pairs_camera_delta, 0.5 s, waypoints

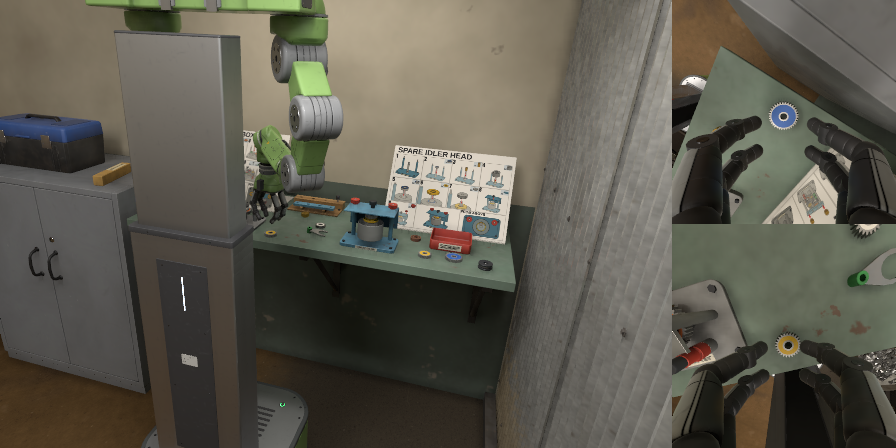R -221 -25 1532, -4 93 37, 87 22 -45, 35, tips 18 -25 146, 18 26 147, -18 26 146, -18 -26 147. L -648 -146 1720, -4 93 37, -24 -37 90, 50, tips 18 33 146, 18 -33 146, -18 -32 146, -18 33 146. Base. Camera 626, 4 -93 -37

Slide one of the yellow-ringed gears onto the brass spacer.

R: position x=+5 y=+42 z=+12 rotation rx=-0.1 ry=+1.4 rz=+0.5 grip=+1 thumb thumb_x=+0 thumb_y=+1 thumb_z=+0 index index_x=+0 index_y=-1 index_z=+0 middle middle_x=+0 middle_y=-1 middle_z=+0 ring ring_x=+0 ring_y=+1 ring_z=+0 | L: position x=+0 y=+0 z=+0 grip=+1 thumb thumb_x=+0 thumb_y=+0 thumb_z=+0 index index_x=+0 index_y=+0 index_z=+0 middle middle_x=+0 middle_y=+0 middle_z=+0 ring ring_x=+0 ring_y=+0 ring_z=+0
